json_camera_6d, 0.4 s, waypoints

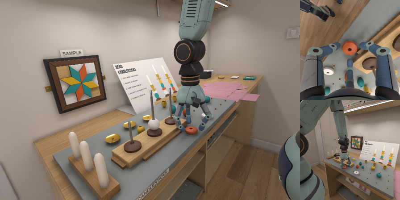R 147 89 528, 10 95 30, -83 -9 56, 56, tips 0 -36 147, 31 18 146, -31 18 147. Base. Camera 1109, -9 -95 -31
{"arm": {"position": [0.147, 0.089, 0.528], "rotation": [-0.554, 0.307, -0.774, -0.827, -0.092, 0.555], "gripper": 0.056, "thumb": [0.000, -0.036, 0.147], "index": [0.031, 0.018, 0.146], "middle": [-0.031, 0.018, 0.147]}, "base": [0.000, 0.000, 0.000]}

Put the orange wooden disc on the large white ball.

{"arm": {"position": [0.148, 0.104, 0.533], "rotation": [-0.553, 0.307, -0.774, -0.827, -0.094, 0.554], "gripper": 0.041, "thumb": [0.000, -0.028, 0.147], "index": [0.025, 0.015, 0.146], "middle": [-0.024, 0.014, 0.147]}, "base": [0.000, -0.001, 0.001]}
